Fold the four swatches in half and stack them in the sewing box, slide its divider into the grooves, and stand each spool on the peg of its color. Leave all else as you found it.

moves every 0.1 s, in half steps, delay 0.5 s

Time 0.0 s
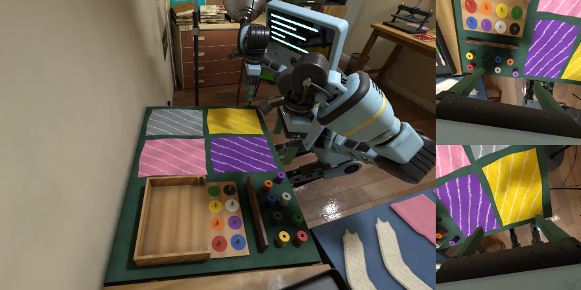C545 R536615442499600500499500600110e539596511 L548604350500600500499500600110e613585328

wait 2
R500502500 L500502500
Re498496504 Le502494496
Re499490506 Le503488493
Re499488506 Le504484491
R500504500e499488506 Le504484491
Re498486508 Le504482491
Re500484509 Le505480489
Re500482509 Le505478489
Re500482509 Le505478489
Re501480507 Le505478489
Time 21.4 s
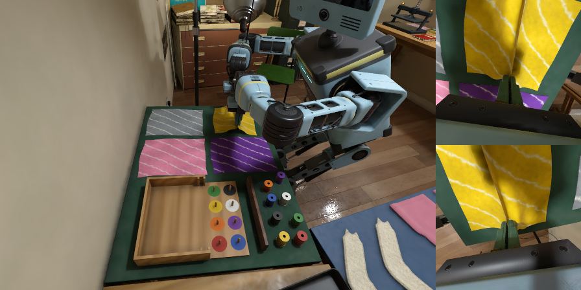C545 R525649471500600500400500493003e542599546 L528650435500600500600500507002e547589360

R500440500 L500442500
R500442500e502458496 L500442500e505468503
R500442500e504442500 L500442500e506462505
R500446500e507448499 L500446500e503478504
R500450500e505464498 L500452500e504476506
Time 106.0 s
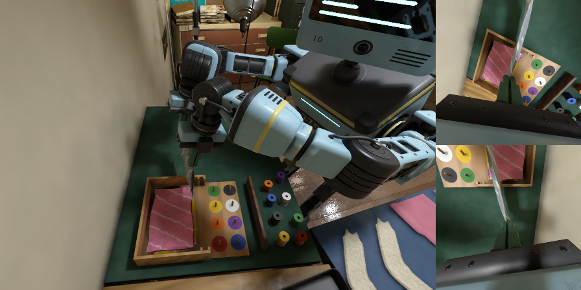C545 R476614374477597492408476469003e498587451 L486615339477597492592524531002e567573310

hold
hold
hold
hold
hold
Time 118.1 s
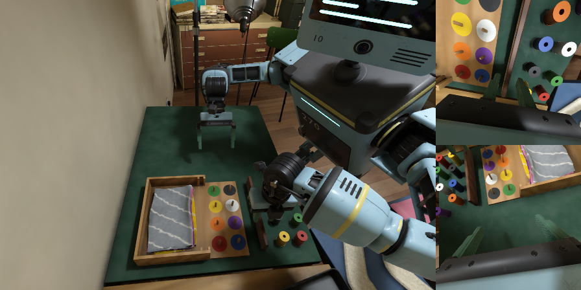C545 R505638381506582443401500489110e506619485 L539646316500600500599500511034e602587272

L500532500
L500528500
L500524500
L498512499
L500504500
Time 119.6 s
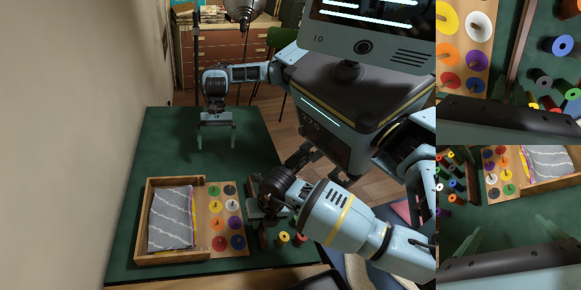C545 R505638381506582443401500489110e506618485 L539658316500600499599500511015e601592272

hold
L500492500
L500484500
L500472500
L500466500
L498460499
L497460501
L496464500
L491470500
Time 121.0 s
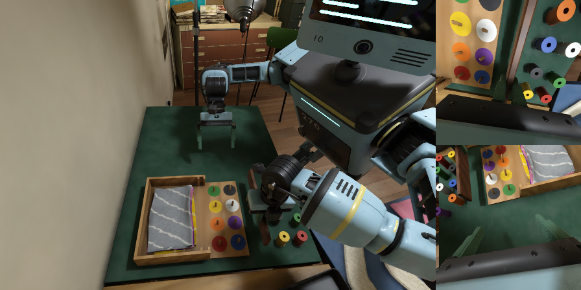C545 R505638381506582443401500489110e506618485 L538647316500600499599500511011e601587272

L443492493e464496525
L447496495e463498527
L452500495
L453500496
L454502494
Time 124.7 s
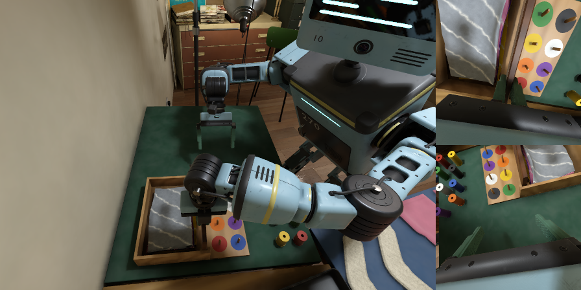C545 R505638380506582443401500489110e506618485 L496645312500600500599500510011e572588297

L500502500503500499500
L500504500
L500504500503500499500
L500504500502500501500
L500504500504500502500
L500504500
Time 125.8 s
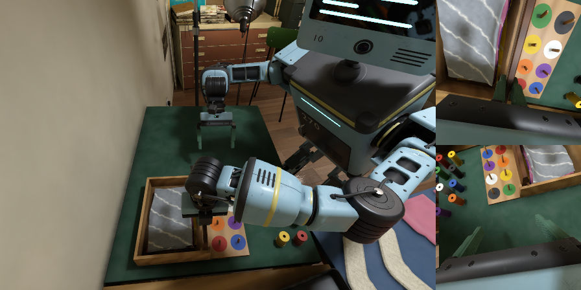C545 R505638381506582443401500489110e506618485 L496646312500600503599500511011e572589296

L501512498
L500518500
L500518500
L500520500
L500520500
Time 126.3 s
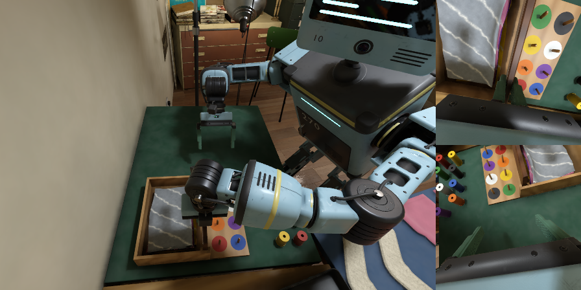C545 R505638381506582443401500489110e506618485 L496647312500600505599500511011e573590296

L500520500
L500518500
L500514500
L500510500
L499508502
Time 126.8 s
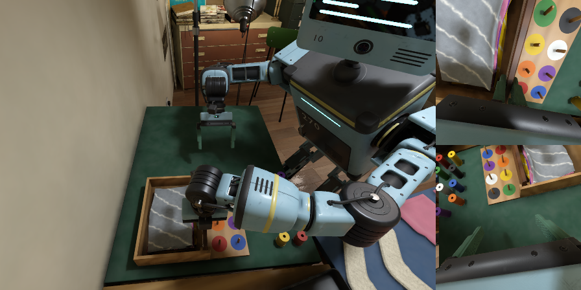C545 R505638381506582443401500489110e506618485 L497652312500600505599500511011e573593296

L499508502
L500508500
L500508500
hold
hold
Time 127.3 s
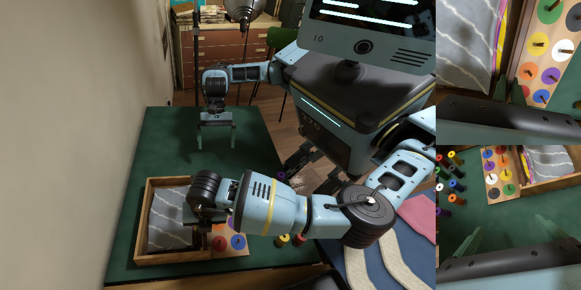C545 R505638381506582443401500489110e506618485 L496656312500600505599500511011e572595296

L500504500498500499514
L500502500498500499510
L500496500
L500486500
L500472500
L500460500
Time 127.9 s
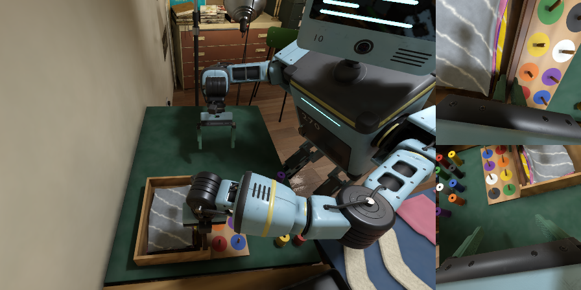C545 R505638381506582443401500489110e506618485 L496656312499600506599500511012e572596296

L501452498e503466499
L503452499e503466499
L510464498498494499503e508478493
L517478497496488500500
L527480495496482500500
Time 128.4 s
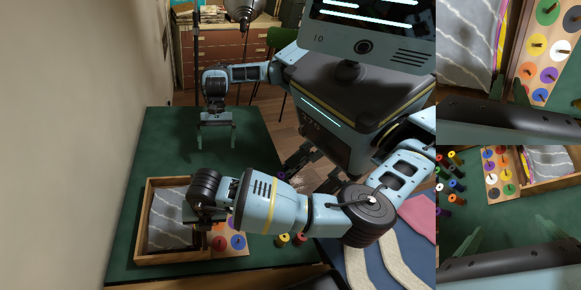C545 R505638381506582443401500489110e506618485 L496651312500600505599500511021e572593296

L536476495495476497500
L543482494496468498500
L546490495496462498503
L549498494498460499500
L548500496501462498503
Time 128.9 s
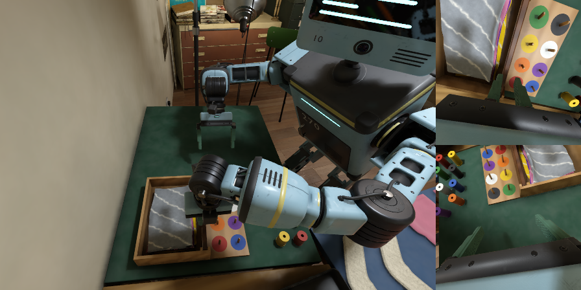C545 R505638381506582443401500489110e506618485 L499643311499600503599500517024e574588294

L546500495501462498500
L544500496500460500500e532490473
L542500495500460500500
L542502495501462498505
L541500497501462498500
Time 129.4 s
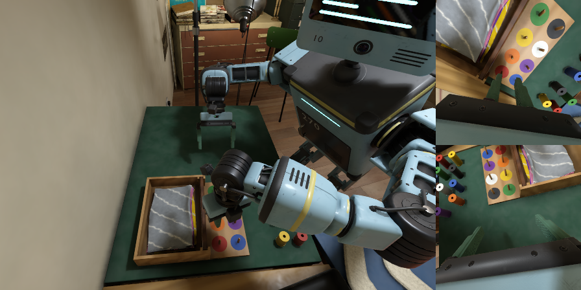C545 R505638381506582443401500489110e506618485 L512640310500600500586500551030e585585283

L543502498500460500500
L544502496500460500500
L544502496500462500505e535494481
L544502496501462498500e534492483
L544502496501462498500
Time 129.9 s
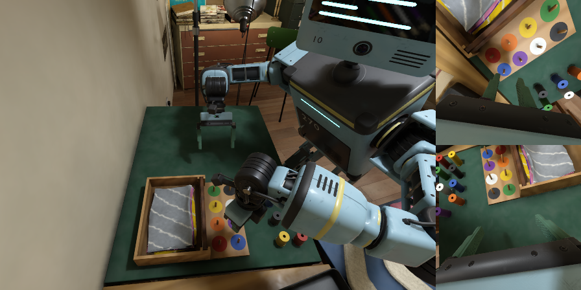C545 R505638381506582443401500489110e506619485 L523640309500600500565500576035e592583278

L546502497500460500500
L548504496500460500503
L552506498500464500500
L552512498500466500500
L550526497501472498500
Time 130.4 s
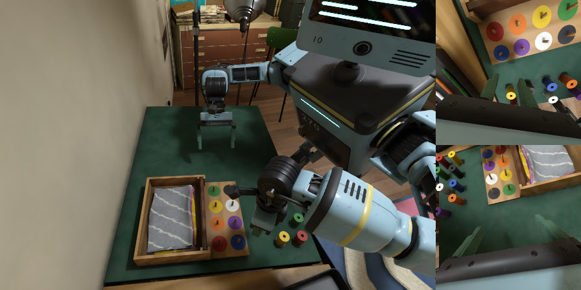C545 R505638381506582443401500489110e506619485 L534640308500600500533500594040e601582273

L546540497503478499500
L536540499502484501500e528512491
L524528500500490500500
L513514501
L504506500
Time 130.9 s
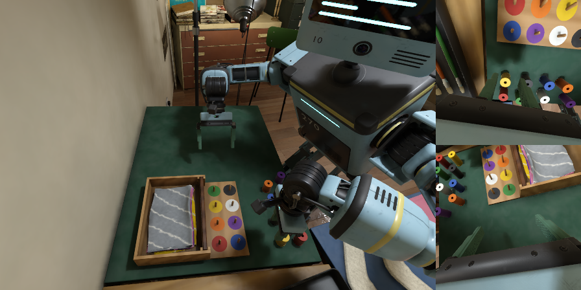C545 R505638381506582443401500489110e506619485 L548642307500600499499501600043e612583268

hold
hold
L501510498
L503520499
L503526499
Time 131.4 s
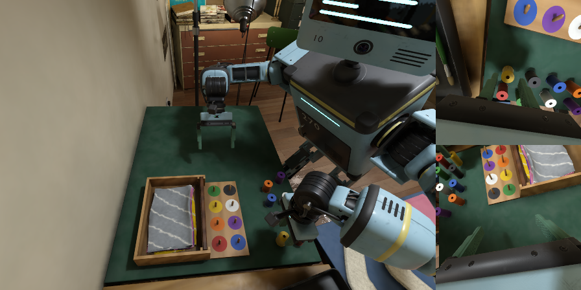C545 R505638381506582443401500489110e506618485 L555650307500600500489500599043e619586265

L500528500
L500526500
L500518500
L500510500
hold
hold
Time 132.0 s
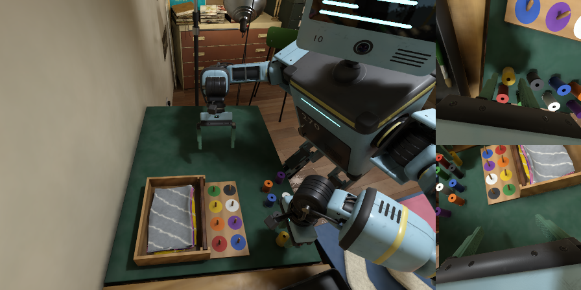C545 R505638381506582443401500489110e506618485 L555653307500600500489500599043e619588265

L500498500500500500460
L500498500500500500460
L500500500500500500463
hold
hold
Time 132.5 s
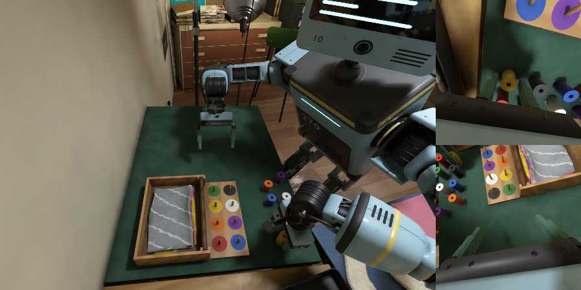C545 R505638381506582443401500489110e506618485 L555658307500600500489500599043e619590265

L500500500
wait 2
L500490500
L500480500
L500470500
L500462500
L497456501
Re500502500 L494456504e496474505
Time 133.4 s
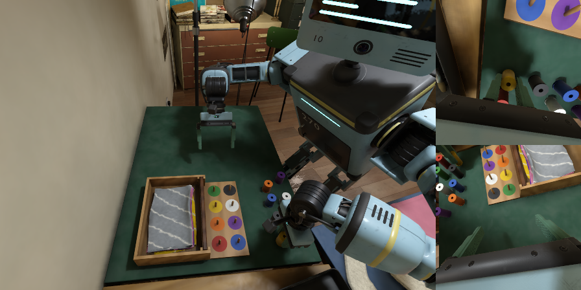C545 R505638381506582443401500489110e506618485 L555658307500600500489500599029e619590265

L476460513
L459464522
L447476528
L444488529
L445496527
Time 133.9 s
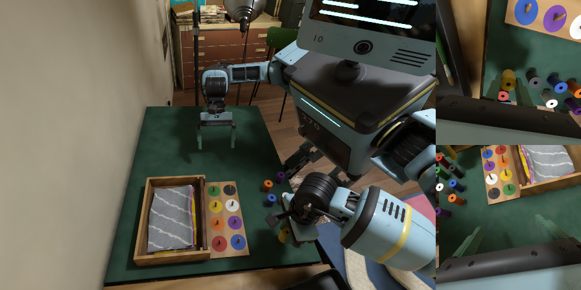C545 R505638381506582443401500489110e506618485 L555648307500600500489500599029e619585266

L445500527
L444500529
L443500528e445494532
L443500528e446494534
L442500530e448498535
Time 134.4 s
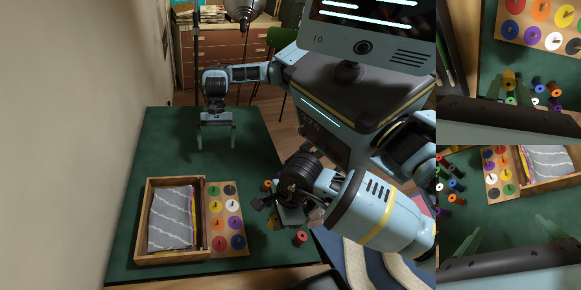C545 R505638381506582443401500489110e506618485 L544641313501600500489500599029e608582270

L444500531e449498538
L444498531
L444502529
L445502527
L444508529
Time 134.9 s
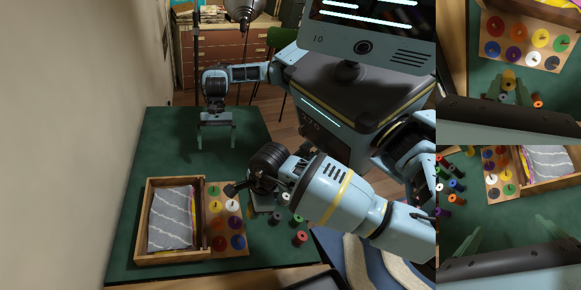C545 R505638381506582443401500489110e506619485 L529641320500600500489500599029e593581278

L445514527
L462520520
L480522510
L492522503
L498520499
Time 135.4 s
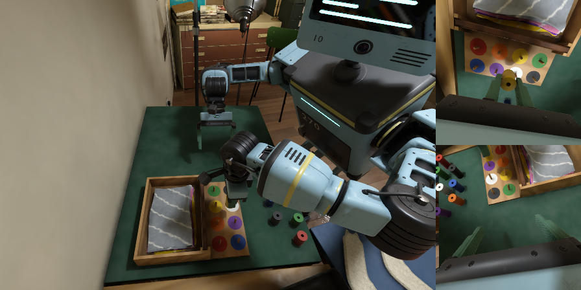C545 R505638381506582443401500489110e506618485 L512641329501600500489500599029e577583291

L500512500
hold
hold
hold
L499500502
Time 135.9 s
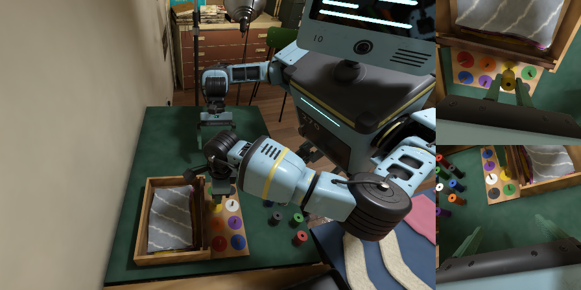C545 R505638381506582443401500489110e506618485 L505646333500600500489500599029e573586296

L499502502
L499504502
L499504502
L500506500
L500506500
L500508500
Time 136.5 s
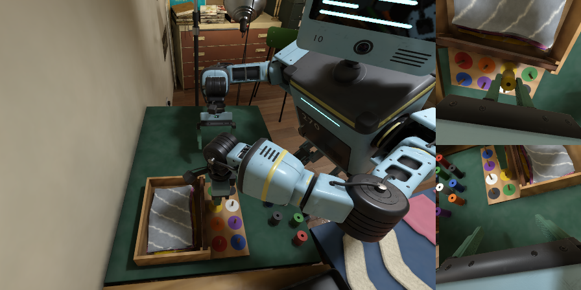C545 R505638381506582443401500489110e506618485 L505648333500600500489500599029e573587296

L500508500
L500506500
L500504500
L500504500
hold
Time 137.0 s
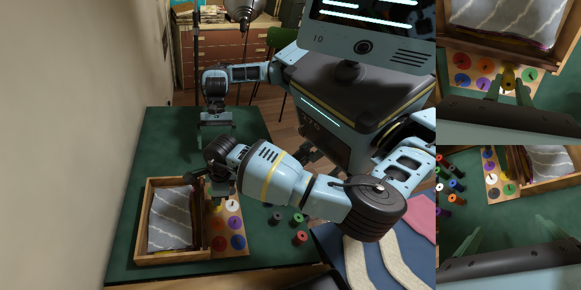C545 R505638381506582443401500489110e506618485 L505649333500600500489500599029e572587296

hold
hold
L500506500
L500514500e500502500
L500518500e500504500
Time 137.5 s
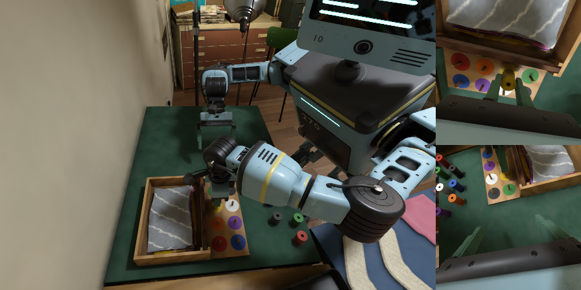C545 R505638381506582443401500489110e506618485 L505651333500600500489500599029e572588296

L500516500e500504500
L500514500
L500510500
L500506500
L500504500
hold
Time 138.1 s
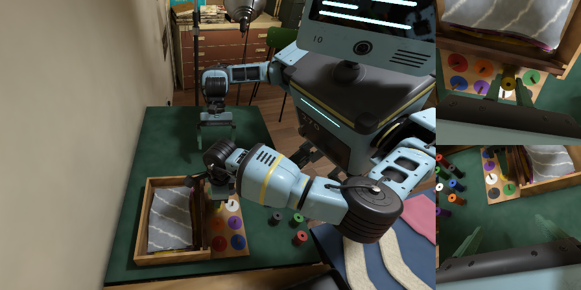C545 R505638381506582443401500489110e506619485 L505654333500600500489500599029e572589296

hold
L500502500500500500514
L500500500500500500515
L500496500
L500490500
L500484500
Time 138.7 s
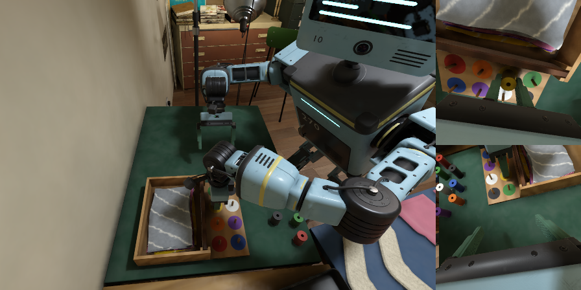C545 R505638381506582443401500489110e506619485 L505656333500600500489500599029e572590297

L500478500
L500470500
L503464499
L514462493
L530464488
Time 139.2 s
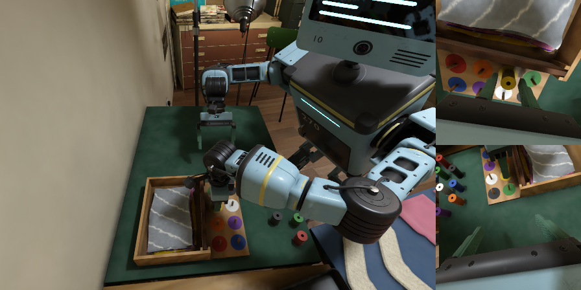C545 R505638381506582443401500489110e506619485 L505654333500600500489500599044e572589296

L549472481e536476462
L563480474e546480453
L568492472e552488451
L566498473
L565502475
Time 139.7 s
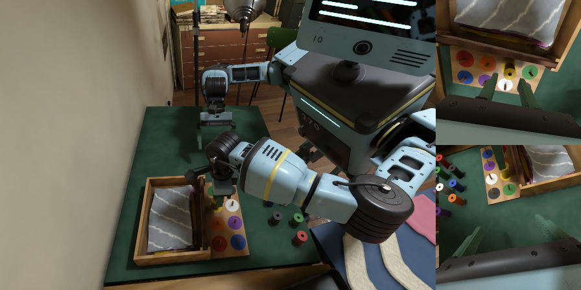C545 R505638381506582443401500489110e506619485 L507646332500600500489500599044e573586295

L566500473
L568500472
L568502472
L567502474
L567502474e560500471
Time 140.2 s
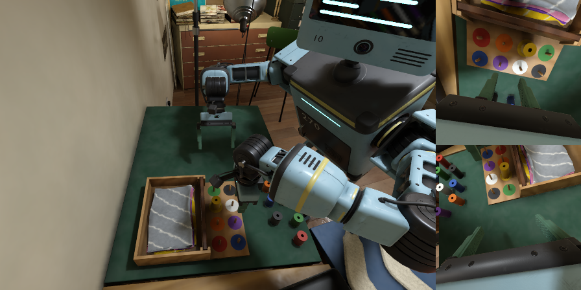C545 R505638381506582443401500489110e506618485 L524642326499600500489500599044e586582283

L566502473e564496472
L566504473
L565504475
L565506475
L563510474
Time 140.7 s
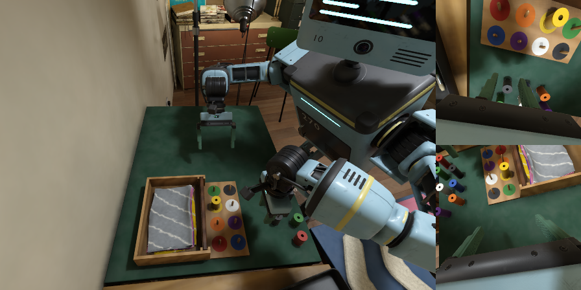C545 R505638381506582443401500489110e506618485 L542643318499600500489500599044e601582273

L562518476
L549532481
L530540488
L514542493
L503540499e501508498
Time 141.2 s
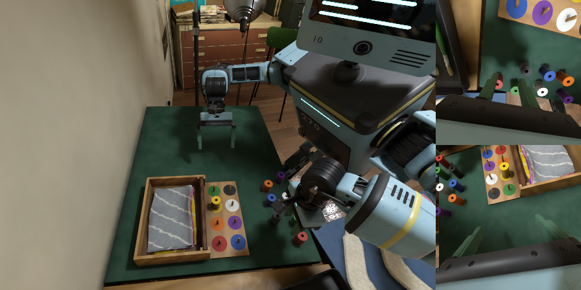C545 R505638381506582443401500489110e506619485 L561644311500600500489500599044e623584265

L500534500
L500524500
L500514500
hold
hold
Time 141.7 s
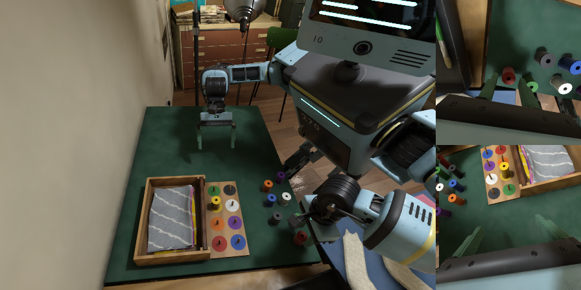C545 R505638381506582443401500489110e506619485 L569653308500600500489500599044e631589263

L500500500500500500460
L500500500500500500460
L500500500500500500460
hold
hold
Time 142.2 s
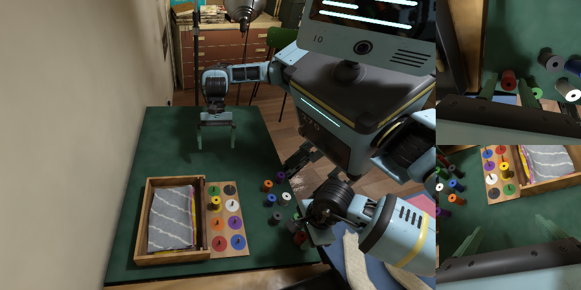C545 R505638381506582443401500489110e506618485 L569658308500600500489500599044e630590263

hold
L500490500
L500478500
L500468500
L500462500
L497456501
L489454499
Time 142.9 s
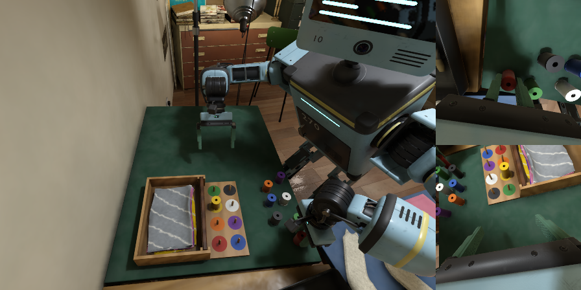C545 R505638381506582443401500489110e506618485 L569658308500600500489500599029e630590263

L466458497
L445464494
L436478494e448480511
L435492496
L435498496
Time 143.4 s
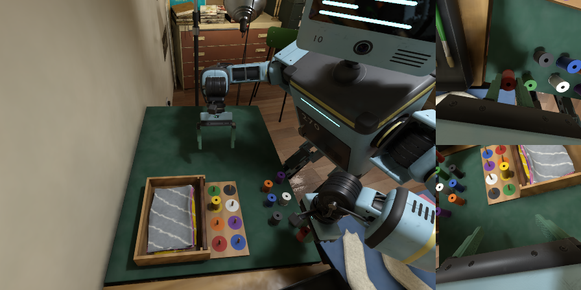C545 R505638381506582443401500489110e506618485 L568647308500600500489500599029e631586263

L434500495
L434500495
L432500495
L432500495e448494522
L432500495
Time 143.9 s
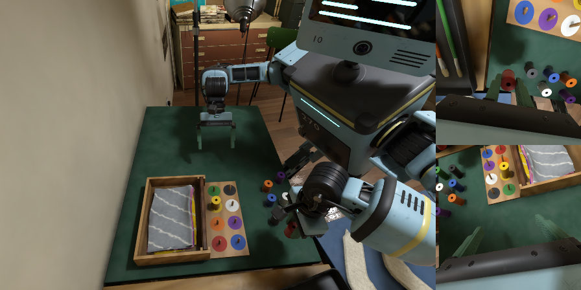C545 R505638381506582443401500489110e506619485 L553641307501600500489500599029e617583266

L432500495
L434502495
L434500495
L434500495
L434506495
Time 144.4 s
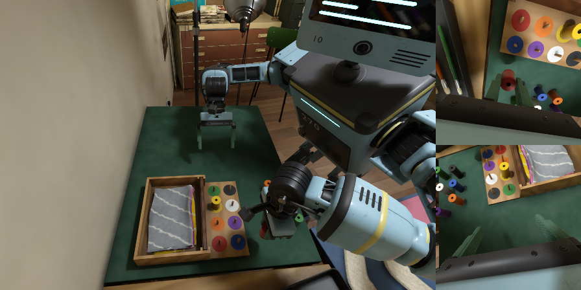C545 R505638381506582443401500489110e506618485 L537641305501600500489500599029e605582271

L436512494e452504537
L453520496
L472522498
L489524499
L497520501
